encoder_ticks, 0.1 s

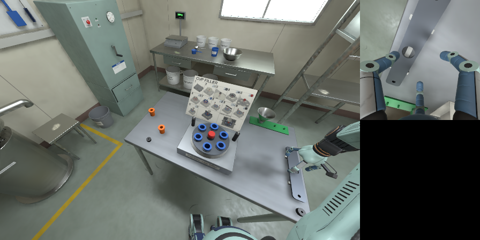R joints 46 34 99 9 42 -122, 336 -371 79, -1 1 -100, 36 93 1, 95, tips 0 -56 147, 48 27 147, -48 27 147. Torso joints 260. Base. Camera 52 216 706, 66 5 -75, 7 -100 0
2572,2432,3178,2156,2524,665,95,0,-56,147,48,27,147,-48,27,147,260,0,0,2048

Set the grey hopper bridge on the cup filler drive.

2587,2478,3142,2156,2511,649,95,0,-56,147,48,27,147,-48,28,147,260,0,0,2048
